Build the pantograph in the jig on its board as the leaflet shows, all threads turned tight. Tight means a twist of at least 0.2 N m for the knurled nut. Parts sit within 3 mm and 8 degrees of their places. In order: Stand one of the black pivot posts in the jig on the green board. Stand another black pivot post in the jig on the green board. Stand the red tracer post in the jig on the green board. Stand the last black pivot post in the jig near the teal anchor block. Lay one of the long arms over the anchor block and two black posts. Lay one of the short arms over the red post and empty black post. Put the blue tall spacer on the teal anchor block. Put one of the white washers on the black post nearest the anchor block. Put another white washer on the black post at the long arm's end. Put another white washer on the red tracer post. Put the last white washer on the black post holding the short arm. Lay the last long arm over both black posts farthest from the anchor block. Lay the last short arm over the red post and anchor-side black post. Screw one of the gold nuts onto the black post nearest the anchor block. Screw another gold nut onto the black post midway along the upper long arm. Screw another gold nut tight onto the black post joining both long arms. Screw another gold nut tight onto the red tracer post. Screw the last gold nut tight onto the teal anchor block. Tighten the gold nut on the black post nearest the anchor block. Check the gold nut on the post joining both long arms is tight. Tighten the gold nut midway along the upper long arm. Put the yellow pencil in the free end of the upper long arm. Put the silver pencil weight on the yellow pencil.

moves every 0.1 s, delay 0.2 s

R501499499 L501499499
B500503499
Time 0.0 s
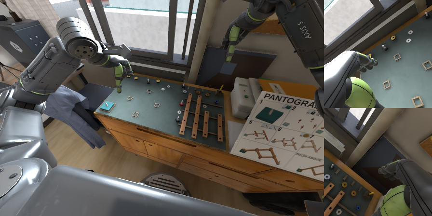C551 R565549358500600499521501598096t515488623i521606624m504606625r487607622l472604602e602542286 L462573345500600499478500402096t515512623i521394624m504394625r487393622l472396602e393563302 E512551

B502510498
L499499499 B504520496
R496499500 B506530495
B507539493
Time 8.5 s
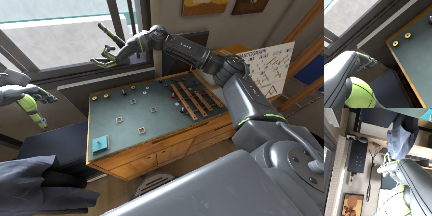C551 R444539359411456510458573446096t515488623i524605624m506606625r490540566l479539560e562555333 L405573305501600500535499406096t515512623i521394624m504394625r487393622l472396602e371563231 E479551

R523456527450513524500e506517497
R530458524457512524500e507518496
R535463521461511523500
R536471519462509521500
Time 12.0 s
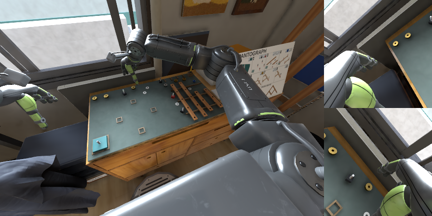C551 R461587371499600501435499576096t515488623i524605624m506606625r490540566l479539560e551547333 L405573305501600500535499406096t515512623i521394624m504394625r487393622l472396602e371563232 E479551

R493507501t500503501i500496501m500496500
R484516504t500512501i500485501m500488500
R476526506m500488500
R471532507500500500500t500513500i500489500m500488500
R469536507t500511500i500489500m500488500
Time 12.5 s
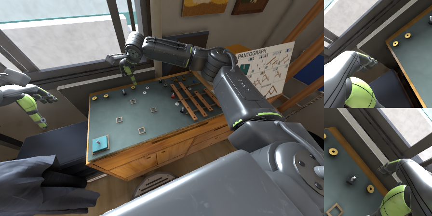C551 R457590372500600500435499576094t515492624i524599626m506602625r490540566l479539560e547549334 L405573305501600500535499406096t515512623i521394624m504394625r487393622l472396602e371563232 E479551

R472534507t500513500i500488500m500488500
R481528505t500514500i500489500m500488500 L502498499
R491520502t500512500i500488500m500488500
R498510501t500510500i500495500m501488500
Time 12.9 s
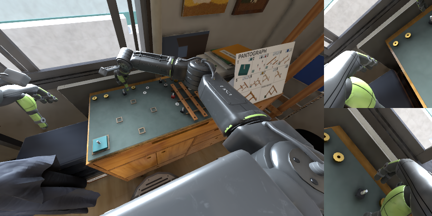C551 R444605376500600500435500576062t515508624i524583626m506586625r490540566l479539560e533557331 L406573305501600500535499406096t515512623i521394624m504394625r487393622l472396602e372563232 E479551

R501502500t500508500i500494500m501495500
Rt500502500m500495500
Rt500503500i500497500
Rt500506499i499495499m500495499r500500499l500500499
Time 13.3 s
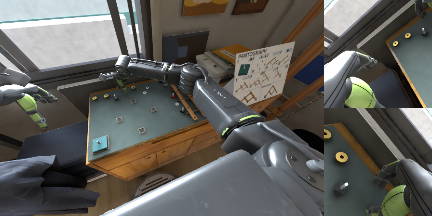C551 R442611377500600500435500576037t515521624i524573626m507572625r490540566l479539560e530560330 L406573305501600500535499406096t515512623i521394624m504394625r487393622l472396602e372563232 E479551

R498498496t500502500i500498500m500499500r499500500
R490495486i500501500r500500501e492494498
R481492475i500502500r500500501
R474492467i500501500m500501500l501500500
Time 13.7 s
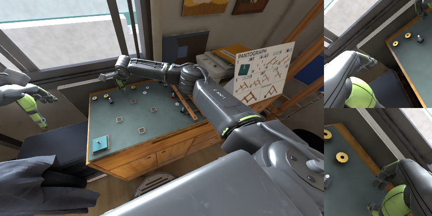C551 R441611376500600500435500576027t515526624i523568625m506568625r490540565l478539559e529560330 L406573305501600500535499406096t515512623i521394624m504394625r487393622l472396602e372563232 E479551

R473497465500499500500
R480503475
R490507486
hold
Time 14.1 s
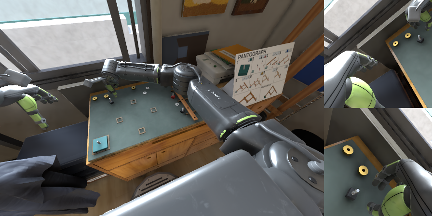C551 R430609363500600501435499576031t515524624i524570625m506570625r490540566l479539559e522558328 L406574305501600500535499406096t515512623i521394624m504394625r487393622l472396602e372563232 E479551

hold
hold
R501499499
R500497498
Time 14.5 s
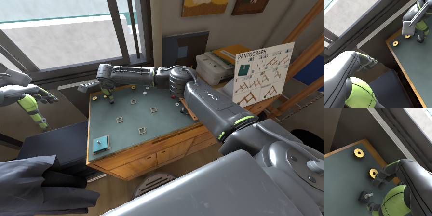C551 R428611360500600500435500576031t515524624i524570625m506570625r490540566l479539559e520559327 L406573306501600500535499406096t515512623i521394624m504394625r487393622l472396602e372563232 E479551

R499493496500499500500
R498492496500498500500
R499500497
R500506498
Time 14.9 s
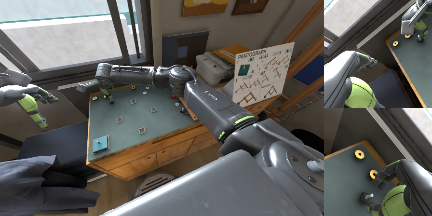C551 R427610359500600500434500575031t515524624i524570625m506570625r490540566l479539559e519559327 L406573305501600500535499406096t515512623i521394624m504394625r487393622l472396602e372563232 E479551

R501505499
hold
hold
R502507500
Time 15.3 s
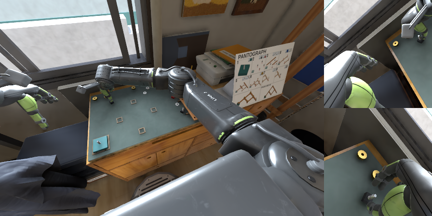C551 R426612359500600500433500574031t515524624i524570625m506570625r490540566l479539559e519560326 L406573305501600500535499406096t515512623i521394624m504394625r487393622l472396602e372563232 E479551

R502515500
R502517500e499507498
R501514500501500500500e498505498
R501507499e497502499
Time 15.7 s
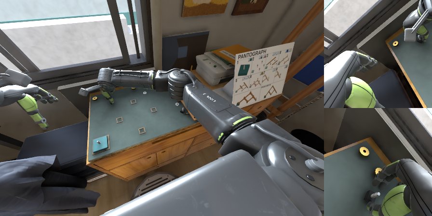C551 R427616359500600500433500574031t515524624i524570625m506570625r490540566l479539559e519562326 L406573305501600500535499406096t515512623i521394624m504394625r487393622l472396602e372563232 E479551

Re499502499
hold
R501501500t500499500
hold
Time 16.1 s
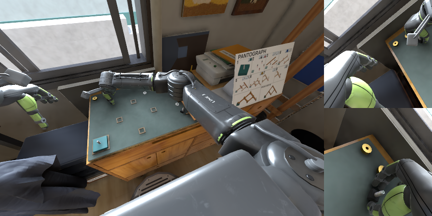C551 R426619359500600501433499574030t515525624i524570625m506570625r490540566l479539559e518563326 L406573306501600500535500406096t515512623i521394624m504394625r487393622l472396602e372563232 E479551

Rt500499500
R502498499
R502495498
R502495499
hold
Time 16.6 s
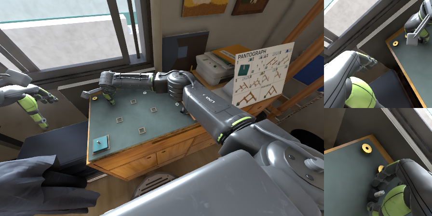C551 R427619359500600501433499574031t515524624i524570625m506570625r490540566l479539559e518563326 L406574306501600500535499406096t515512623i521394624m504394625r487393622l472396602e372563232 E479551

hold
hold
Rt500505500i500495500m500495500
hold
Ri500495500m500495500
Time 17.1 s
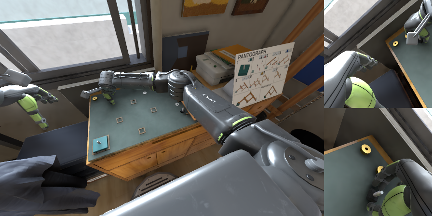C551 R427618359500600501433499574031t515524624i524570625m506570625r490540566l479539559e519563326 L406573305501600500535499406096t515512623i521394624m504394625r487393622l472396602e372563232 E479551

Rt500504500i500495500m500495500
Rt500504500i500495500m500495500
Ri500495500m500495500
Rt500501500i500499500m500499500
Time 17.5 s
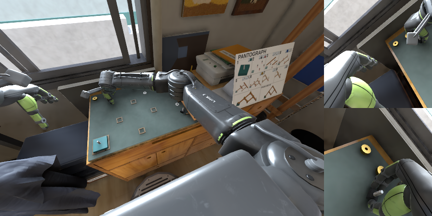C551 R427618359500600501433499574019t515529624i524563626m506563625r490540566l479539559e519563326 L406573305501600500535499406096t515512623i521394624m504394625r487393622l472396602e372563232 E479551

Rt501507498i499497498m500498498r500500499
Rt501512496i499495498m500496497r500500497l500500498
Rt501515496i499493498m500494497
Rt501513496r500500497l501500497
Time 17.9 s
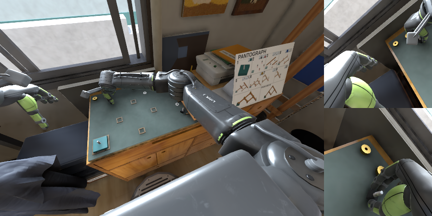C551 R427618359500600501433499574017t515530624i524561625m506562625r490540566l479539559e519562326 L406574305501600500535499406096t515512623i521394624m504394625r487393622l472396602e372563232 E479551

Rt501513496m499493498r500500497
Rr500500497l501501497
Rr500500497
hold
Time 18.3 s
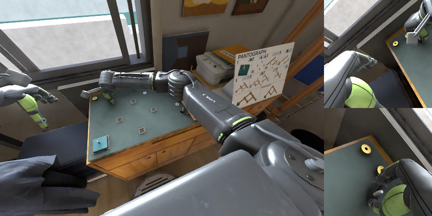C551 R427618359500600501433499574015t515531624i524561626m506562625r490540562l479539556e519563326 L406574305501600500535499406096t515512623i521394624m504394625r487393622l472396602e372563232 E479551

R503495499r500501497l500500498
R506489500500501500500
R515485501500505501500
R528486500500509501500r500501498l500501499
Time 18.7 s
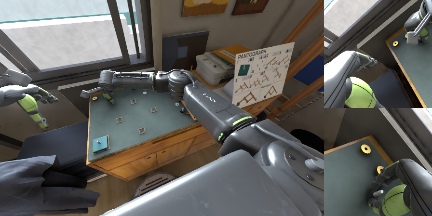C551 R427617359500600501433499575015t515531624i524561626m506561625r490540559l479540553e519562326 L406574305501600500535499406096t515512623i521394624m504394625r487393622l472396602e372563232 E479551

R539489501500512500500e531493511
R544490502499514500500e534493510
R545492502500515500500r499501499l500501499e534495508
R545495501501514501500e533495507
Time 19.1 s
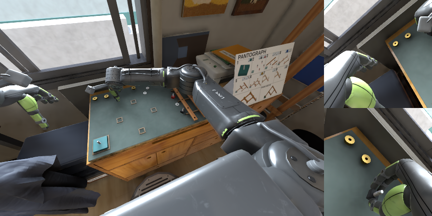C551 R440612359499600501445499583015t515531624i524561626m506561625r491541557l479541552e529560330 L406574306501600500535499406096t515512623i521394624m504394625r487393622l472396602e372564232 E479551

R538497500501512501500e529499504
R527501500500508500500e518501502
R515501501500505500500e509500501
hold
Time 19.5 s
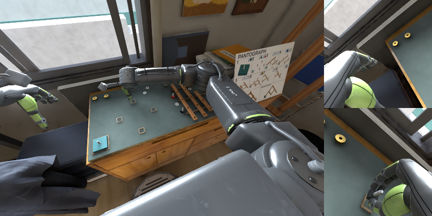C551 R457610360498600503462497592015t515531624i524561626m506561625r490542556l478542551e543559333 L406574305501600500535499406096t515512623i521394624m504394625r487393622l472396602e371564232 E479551

R501498499
hold
hold
R501502500499500497500
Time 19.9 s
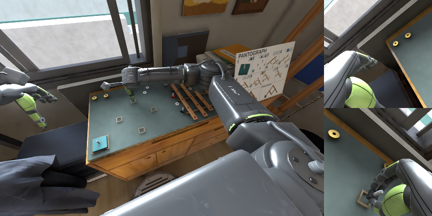C551 R459610360498600502465497594015t515531624i524561626m506561625r490542556l478542551e546557333 L406573305501600500535499406096t515512623i521394624m504394625r487393622l472396602e372563232 E479551

R500505501498500494500
R499507500497500492500
R498508500496500490500
R499506500496500491500
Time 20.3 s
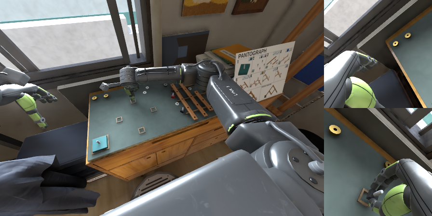C551 R459612360505600500465501594015t515531624i524561626m506561625r490542556l478542551e544557333 L406573305501600500535499406096t515512623i521394624m504394625r487393622l472396602e371563232 E479551

R500504500498499494500
R501503500
R501503499
R501502499500501500500
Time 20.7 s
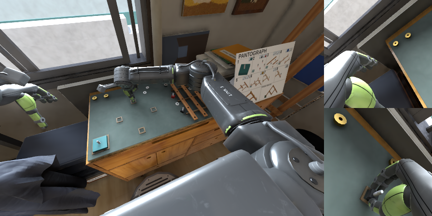C551 R459615360516599496465510593015t515531624i524561626m506561625r490542556l478542551e537557332 L406573305501600500535499406096t515512623i521394624m504394625r487393622l472396602e372563232 E479551

R501501500
R500500500
R499500500
hold
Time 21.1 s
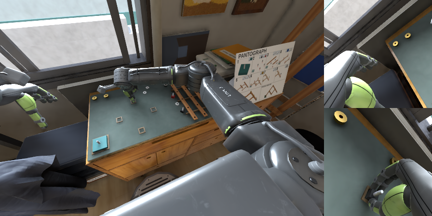C551 R459616360516599496465510593015t515531624i524561626m506561625r490542556l478542551e536558332 L406573305501600500535499406096t515512623i521394624m504394625r487393622l472396602e372563232 E479551

R500499500500500501500
R501500500502500505500
R503501499504500510500
R504501498505499512500
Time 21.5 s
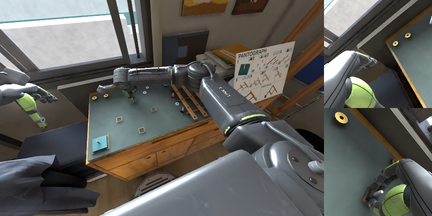C551 R458616360515599496465509593015t514530624i524561625m506561625r490542556l478542551e536558332 L406573305501600500535499406096t515512623i521394624m504394625r487393622l472396602e372563232 E479551

R504501498505499511500
R504501499503500507500
R503501499
hold
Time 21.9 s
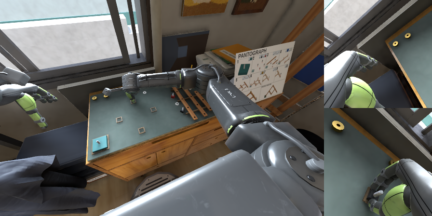C551 R458617360499600503464497593015t515530624i524560625m506561625r490542556l478542551e544561333 L406573306501600500535499406096t515512623i521394624m504394625r487393622l472396602e371563232 E479551

hold
hold
Rt501510497i499495498m500496498r500501499
Rt500504499i500498499m500499499r500501500
Rt500499500i500501500m500501500r500499500
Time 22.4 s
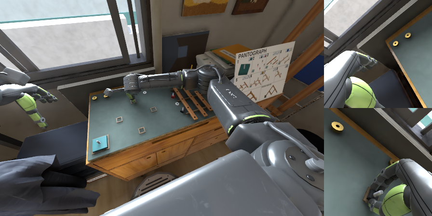C551 R459617360498600503464496593015t515530624i524560625m506561625r490542556l478542551e546562333 L406573306501600500535499406096t515512623i521394624m504394625r487393622l472396602e371563232 E479551

Rt500497500i500503500m500503500r500499500
Rt500495500i500505500m500505500
Ri500504500
hold
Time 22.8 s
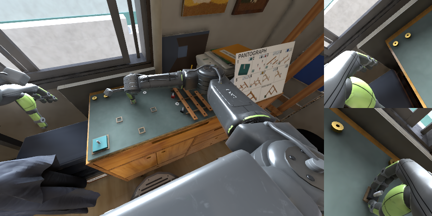C551 R459617360498600503464496593020t515528624i524563625m506562625r490542556l478542551e546562333 L406573306501600500535499406096t515512623i521394624m504394625r487393622l472396602e371563232 E479551

hold
hold
hold
R501488499t500499500i500504500m500503500r500499502l500499504
R502478500r500499506l500499503
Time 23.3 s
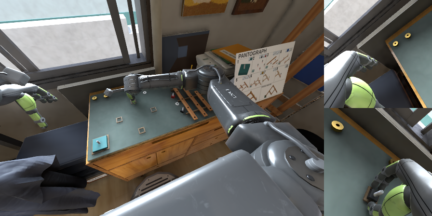C551 R459617360499600503464497593027t514525624i524566625m506566625r490541556l478542551e546562333 L406573305501600500535499406096t515512623i521394624m504394625r487393622l472396602e371563232 E479551

R508474508499501499500r500499505l501498506e504483502
R516476516497502498500l500499503
R524482527498504499500r500500502l500500503
R531490535499505500500r500500502l500500502
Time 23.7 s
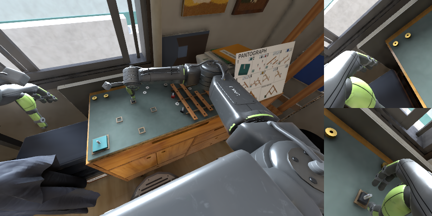C551 R461609363500600502465498594031t514524624i524570625m506569625r490540561l479540556e547557333 L406573305501600500535499406096t515512623i521394624m504394625r487393622l472396602e372563232 E479551

R534494537500505500500r500500502
R534495538500505500500r500500502e519496499
R534497538500505500500r500500502l501500501e516496499
R534498538500505500500r500500502e513498499
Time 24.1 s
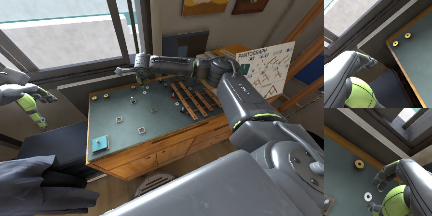C551 R474605377500600500472500596031t514524624i524570625m506569625r490540564l478540558e555555333 L406573305501600500535499406096t515512623i521394624m504394625r487393622l472396602e371563232 E479551

R534500537500506500500
R533499538501506501500
R532504536501505501500
R530509533500504500500
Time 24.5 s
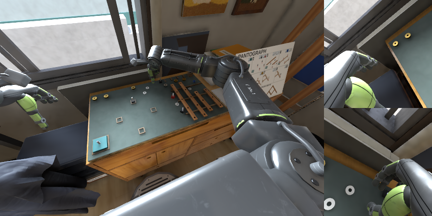C551 R489605394500600500480500598031t514524624i524570625m506569625r490540566l479540559e561554333 L406573305501600500535499406096t515512623i521394624m504394625r487393622l472396602e371563231 E479551

R521513522500503500500
R511514511501502500500
R504509503
R501502500
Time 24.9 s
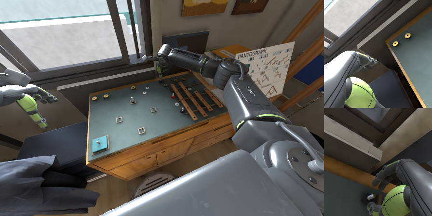C551 R499610406500600500485500599031t514524624i524570625m506569625r490540566l479540559e562557332 L406573305501600500535499406096t515512623i521394624m504394625r487393622l472396602e371563231 E479551

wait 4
R500498499
hold
hold
R500499499
hold
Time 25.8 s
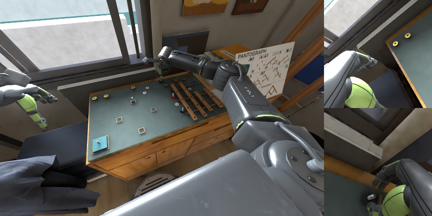C551 R499612407500600501486499599031t514524624i524570625m506569625r490540566l479540559e562558332 L406573305501600500535499406096t515512623i521394624m504394625r487393622l472396602e371563231 E479551

R501500499
R501505499500499500500
R501511498500498500500
R500513498
R501512499e498501500
R501506499e497501501
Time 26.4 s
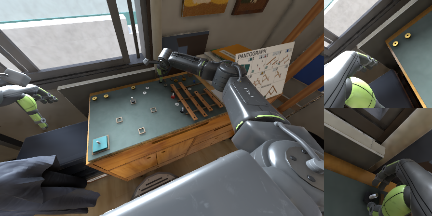C551 R499614407500600501484499599031t514524624i524570625m506569625r490540566l479540559e562560332 L406573305501600500535499406096t515512623i521394624m504394625r487393622l472396602e371563231 E479551

Re499502500
hold
hold
Rt501504501i500495500m500496501
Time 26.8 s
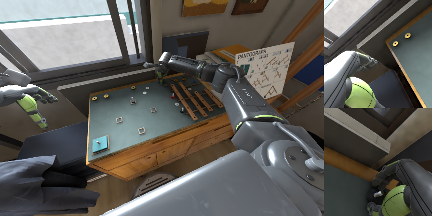C551 R499618406500600501484499599031t514524624i524570625m506569625r490540566l479540559e562561332 L406573305501600500535499406096t515512623i521394624m504394625r487393622l472396602e371563231 E479551

hold
Rt501504500i500495500m500496500
Rt500506500i500495500m500494500
Ri500495500m500494500
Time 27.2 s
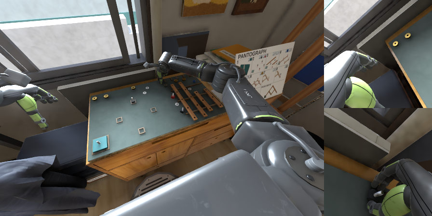C551 R500618406500600501484499599024t515527625i524566625m506566626r490540566l479540559e562561332 L406573305501600500535499406096t515512623i521394624m504394625r487393622l472396602e371563231 E479551

Rt500504500i500495500m500495500
Rt500502499i500499499m500499499
Rt501508498i499497499m500497498r500500499
Rt501514496i499495498m500495497r500500497l500500497
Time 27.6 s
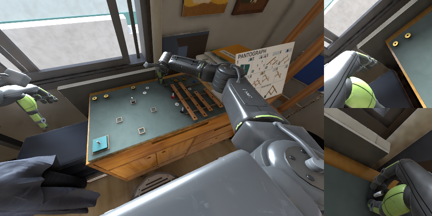C551 R500618407500600501484499599017t515529625i524561626m506562626r490540566l479540559e562560332 L406573305501600500535499406096t515512623i521394624m504394625r487393622l472396602e371563231 E479551

Rt501516495i499493498m500493497
Rr500500497
Ri499492498m500492497r500500497l501501498
Rl501501498
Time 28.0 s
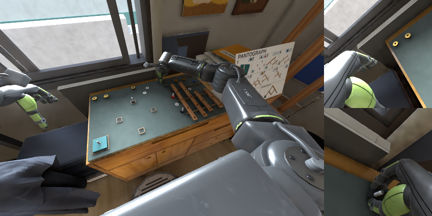C551 R500618406500600500484500599015t515531624i524562625m506562625r490540563l479540557e562561332 L406573305501600500535499406096t515512623i521394624m504394625r487393622l472396602e371563231 E479551

Rr500500497l500501498
hold
R500498499r500501497l500500498
R500492495
R499486488500499500500r500501498l500501498
